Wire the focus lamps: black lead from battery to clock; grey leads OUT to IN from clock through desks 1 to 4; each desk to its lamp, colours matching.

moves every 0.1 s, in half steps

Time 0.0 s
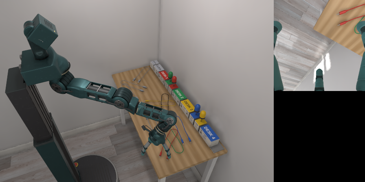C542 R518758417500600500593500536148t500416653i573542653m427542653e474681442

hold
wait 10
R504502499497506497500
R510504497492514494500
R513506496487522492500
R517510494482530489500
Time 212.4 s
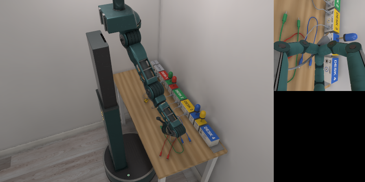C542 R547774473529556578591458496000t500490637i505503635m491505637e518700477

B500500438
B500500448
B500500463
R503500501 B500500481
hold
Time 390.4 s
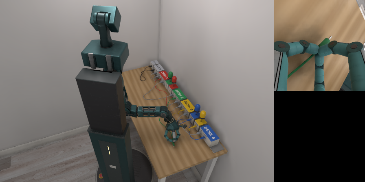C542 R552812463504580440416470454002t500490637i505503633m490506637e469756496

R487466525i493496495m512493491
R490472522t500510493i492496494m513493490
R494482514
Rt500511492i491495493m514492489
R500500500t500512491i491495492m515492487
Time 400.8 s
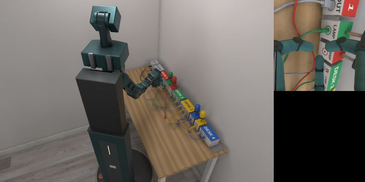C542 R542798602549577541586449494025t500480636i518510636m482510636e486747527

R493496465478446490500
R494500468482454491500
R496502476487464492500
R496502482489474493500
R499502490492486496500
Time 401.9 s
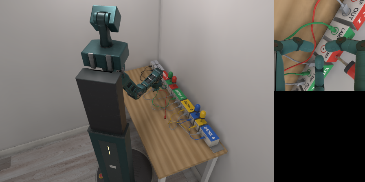C542 R540797595539580545577445531025t500480636i518510636m482510636e487746526

R500456500e499454498
R499460498e499456498
R500470500e500468500
Re500486500
hold
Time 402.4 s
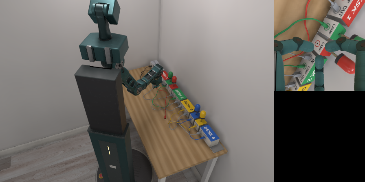C542 R540788595539580545577445531025t500480636i518510636m482510636e487737526

hold
hold
R498500494497492499500
R498502486492482496500
R497504478489470493500
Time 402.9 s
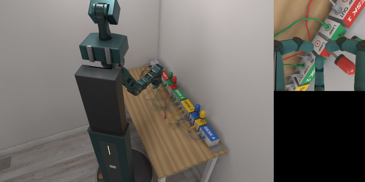C542 R540789594538581546575444536025t500480636i518510636m482510636e487737526

R497506472485462492500
R498508467480454492500
R499510465479448492500
R500510462479444492500
R500510460479444492500
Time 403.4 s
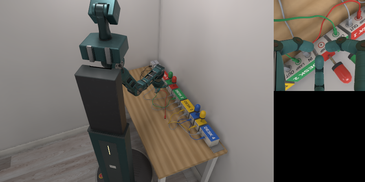C542 R539791586526585546552448568025t500480636i518510636m482510636e487737525

R500510460477446493500
R498510461477446493500
R498508463477444495500
R500508460476444497500
R502508461476444497500
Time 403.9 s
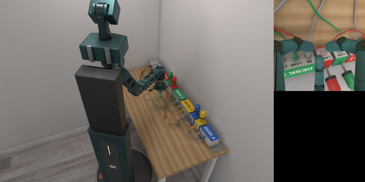C542 R539794574508593535503465594025t500480636i518510636m482510636e488737524

R500508462476444497500
R500508462474442498500
R500508462475442500500
R503508463475442502500
R503508463475440502500
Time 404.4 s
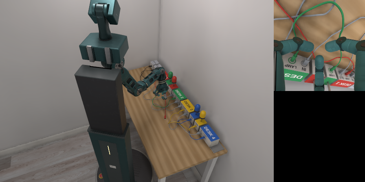C542 R539796564495599514454485588025t500480636i518510636m482510636e487737524

R503508463476440504500
R503508463477440505500
R503506463477440507500
R503508463477440507500
R503508465476442510500
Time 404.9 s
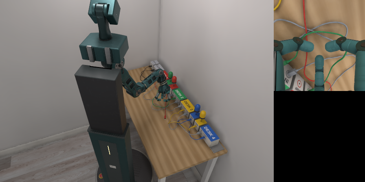C542 R540798553489599488415496553025t500480636i518510636m482510636e485739522

R506508467476442512500
R504510467478442516500
R504512467476442518500
R504512467476444518500
R505510469477446520500
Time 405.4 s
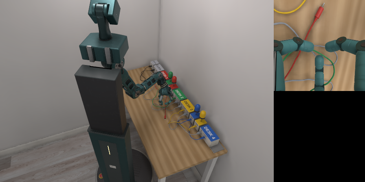C542 R541800544488591461401489505025t500480636i518510636m482510636e484740521

R502512474479452519500
R503510478481458519500
R503508482484466516500
R503506489489476512500
R500502494496488506500
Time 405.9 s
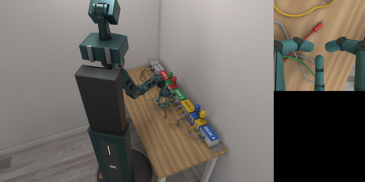C542 R542802538491582444408472474025t500480636i518510636m482510636e484740520

hold
R500500500500500500500
hold
hold
R502508487
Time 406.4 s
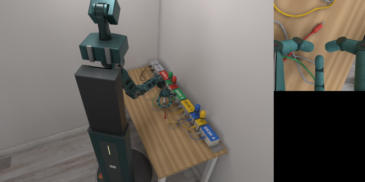C542 R542803538492582443408471473025t500480636i518510636m482510636e484740520

R506518473498498501500
R509530463496494501500
R509540463496492499500
R507546468496494499500
R505544477
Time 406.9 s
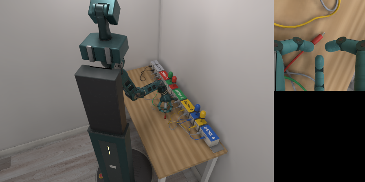C542 R544811530494580440410470470025t500480636i518510636m482510636e484741517

R505534488
R502526493
R501516497
R500510500
R500506500
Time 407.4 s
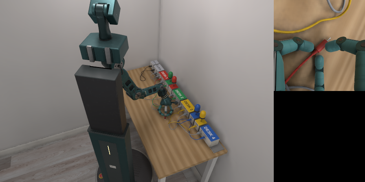C542 R545817528494580440410470470024t500480636i518510636m483510636e485740518

hold
hold
Rt500503500i498499500m502499501
Rt500505500i496498500m504498500
hold
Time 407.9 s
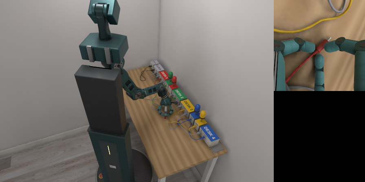C542 R545817528494580441410470469019t500483636i516509636m485509636e485740518

R500502500t500504500i496498500m504498500
Rt500504500i496498500m504498500
Ri496498500
Rt500504500i496498500m504498500
Rt500504500i496498500m504498500
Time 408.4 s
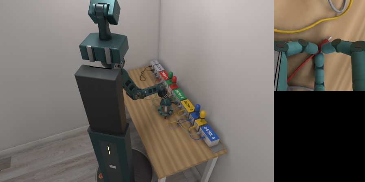C542 R545817528494580440410470469008t500488636i511506636m489506636e485740518

Rt500504500i496498500
Rt500503497i495497496m505497496
Rt500511490i486492487m516491485
Rt500518482i479488477m524486473
Rt500520483i479488480m525486474
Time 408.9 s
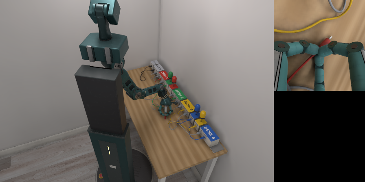C542 R545817528494580440410470469001t500490635i505503632m491505636e485740518

Rt500516487i484491486m521488480
Rt500515489i486492488m520489482
R500496500t500516488i485491487
R500490500m520488481
R497480505
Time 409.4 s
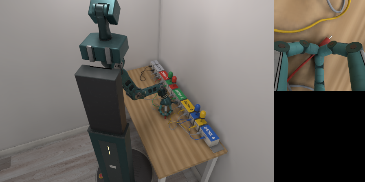C542 R545816528494580440410470469000t500490637i504503633m491505637e485740518

R495474512m521488480
R494468521t500517487
R493464525
R492466526i484491485
R493470523
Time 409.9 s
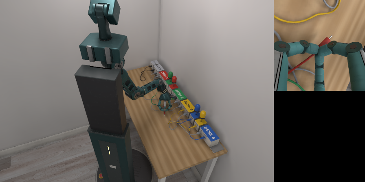C542 R543808533494580440410470469000t500490637i505503633m491505637e483740519

R496482514
hold
R500500500
hold
hold
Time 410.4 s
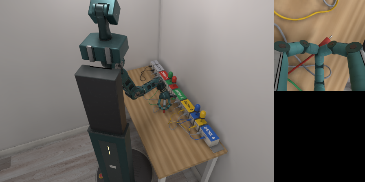C542 R543806535494580440410470469000t500490637i505503633m491505637e483740519

hold
hold
hold
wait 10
R499498503501508497500
R495494504504518494500
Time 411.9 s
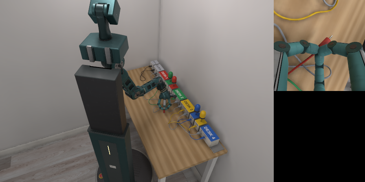C542 R542806535493580441409471471000t500490637i505503634m491505637e484740520

R492492507508530491500
R488492508509540489500
R485490513510550486500
R482492516510556486500
R479494519510560486500
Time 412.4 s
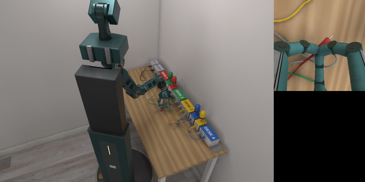C542 R539804538482586452402482506000t500490637i505503634m491505637e485739521

R478496522510560486500
R479496526511562488500
R481498525511562490500
R483500526512562492500
R484500528512562492500
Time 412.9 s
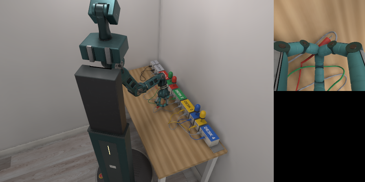C542 R533804545471592475418489556000t500490637i505503634m491505637e488737524

R486500530513562494500
R489500531515564495500
R494502533515562495500
R498502532513562496500
R502502533514562498500
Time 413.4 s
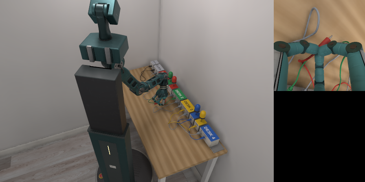C542 R531804553470595502454484587000t500490637i505503634m491505637e492736524

R505500534516562497500
R507498534516562499500
R509498533516560499500
R511498534515560499500
R510496532515560499500
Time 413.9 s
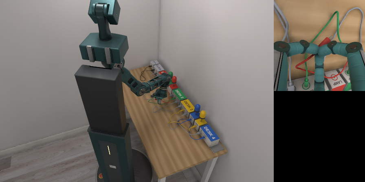C542 R533804564482593532512470595000t500490637i505503634m491505637e493736522

R509494533515560501500
R508494531515560501500
R510492530513560502500
R510490530513558502500
R510488530514558504500t500517486
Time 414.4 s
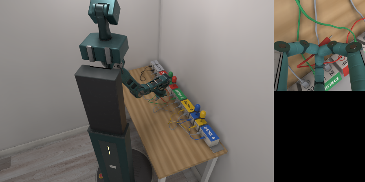C542 R536802573503588547558460571000t500490637i505503634m491505637e491737519

R510488530514558504500
R510486530514558504500
R509486529514558504500
R509486529514558504500
R509486529514558504500
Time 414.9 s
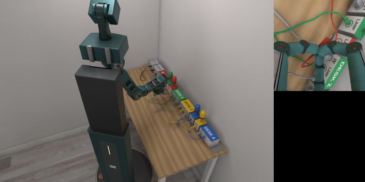C542 R539798581526583550586456527000t500490637i505503634m491505637e486740517

R509484527514558504500
R509484527514560504500m521488479
R510486524514560504500
R511486526516558503500
R510488524515558501500
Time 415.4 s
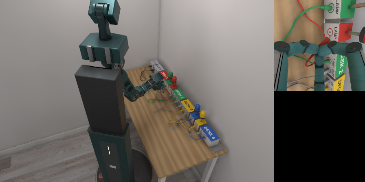C542 R542794587548578540588459474000t500490637i505503634m491505637e481742516

R509488522515556501500
R508492518513552502500
R507494515511544503500
R506498511509534503500
R504498507509524501500
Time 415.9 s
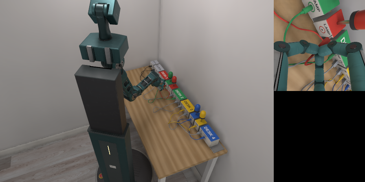C542 R545792592560576524569466436000t500490637i505503634m491505637e478742517

hold
R500500500502504499500
hold
hold
hold
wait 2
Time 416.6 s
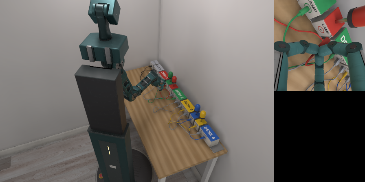C542 R545792592562575523565468431000t500490637i505503634m491505637e477742517

R495522497
R491544497
R488556495
R489556497
R488556495
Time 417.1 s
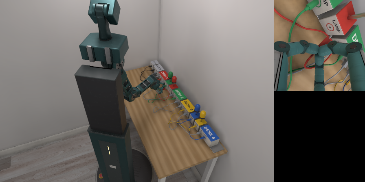C542 R543803591562575523565467431000t500490637i505503634m491505637e477743516

R490550495
R494532496
R497512499
hold
hold
hold
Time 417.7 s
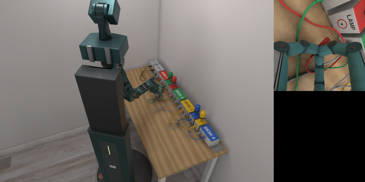C542 R542810590562575523565468431000t500490637i505503634m491505637e476743517

hold
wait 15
R513500506499502503500
R525500511497504503500
R534500514497504503500
R535500512497504503500
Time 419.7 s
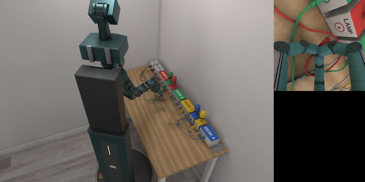C542 R546810592561577520564468430000t500490637i505503634m491505637e480741521

R531500511499502503500
R524500509
R517500507
R514498506
R512500505
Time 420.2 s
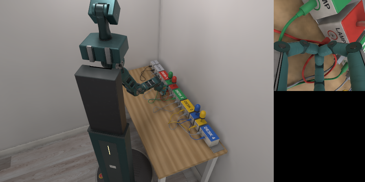C542 R552810595560577519564468430000t500490637i505503634m491505637e486737525

R512500505
Rt500519484i481489482m523486476
R509498503t500521482i479488478m525485472
Rt500523480i478487475m527484469
hold
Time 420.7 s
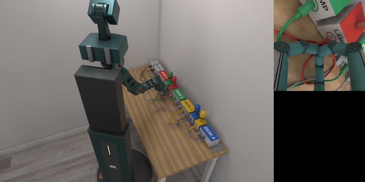C542 R553810595560578519564468430000t500490637i505503634m491505637e487737526

hold
Rt500523479
R503498501m527484468
hold
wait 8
R509496503
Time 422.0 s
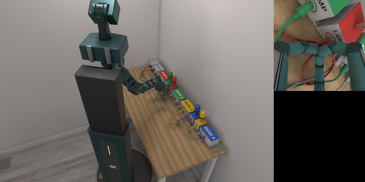C542 R553810595560578519564468430000t500490637i505503634m491505637e488736526

R517494507
R522492510
R529492512
R535490512
R540488512
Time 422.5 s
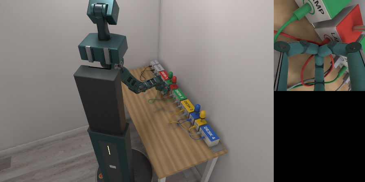C542 R555810595559578519564468430000t500490637i504503633m491505637e490735528

hold
hold
R524492509
R517494507
R509498503
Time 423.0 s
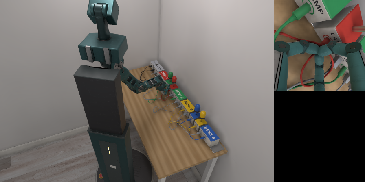C542 R555810595559578519565468431000t500490637i504502633m491505637e490735528

R503500501
R503500501
R503500501
R503500501
hold
Rt500523480i478487476m527484469
Rt500517485i484491483m522488477
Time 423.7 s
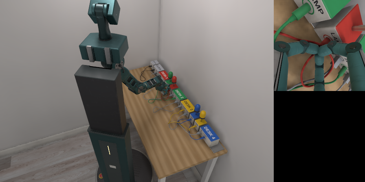C542 R555810595560577519564468430000t500490637i504502634m491505638e489735527

Rt500505494i497498496m508495491
Rt500496499i507504502m497501498
Rt500495500i508505503m496502499
Rt500494501i508505504m496502500
Rt500497501i507504504
Rt500499500i503502501
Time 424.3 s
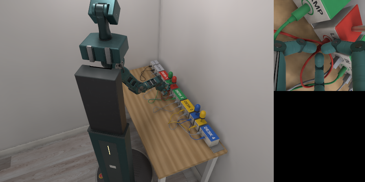C542 R555810596560577519564468430012t500484637i511507636m487507636e489735528

Rt500498500i505503501m498501500
R500494500t500495500i508504501m495503500
R497488499i509505501
R496478499
R491470497
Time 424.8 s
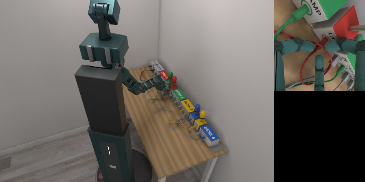C542 R554807595560577519564468430025t500480637i519511637m483510636e488736526

R481458494t500494500i504502500m495503500
R469446489t500490501i506503500m491505500
R453432484t500491500
R438420478m495503500
R428414473
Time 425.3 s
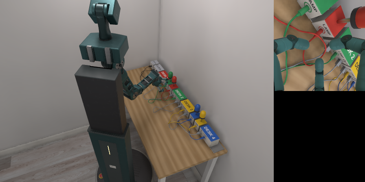C542 R545792592560577520564468430043t500470637i526515637m474515637e478742518

R423412470
R426422473
R438432478
R453448484
R467462488
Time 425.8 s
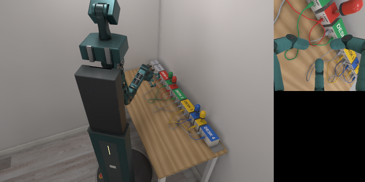C542 R528773586560577520564468430044t500470637i526515637m474515637e469745511

R481480494
hold
hold
hold
hold
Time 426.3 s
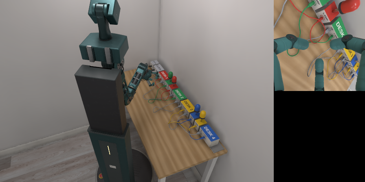C542 R525770585560577519564468430044t500470637i526515637m474515637e468745510

hold
hold
hold
hold
hold
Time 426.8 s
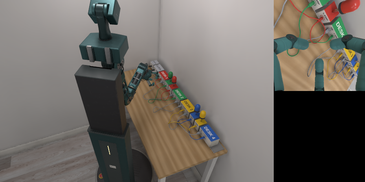C542 R525770585560577519564468430044t500470637i526515637m474515637e468745510

done
